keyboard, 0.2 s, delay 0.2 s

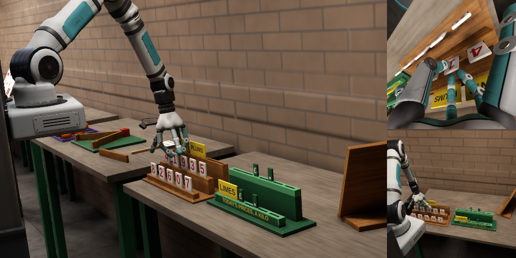R -109 474 1909, 9 99 -11, 86 -2 51, 20, tips 0 -18 147, 112 -36 129, 10 14 147, -11 15 147, -113 -37 129. Base. Camera 585, -2 20 98, 100 9 0

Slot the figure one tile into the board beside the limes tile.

> f1 w1 x1 thumb 0 3 0 middle -1 -2 0 ring 1 -2 0
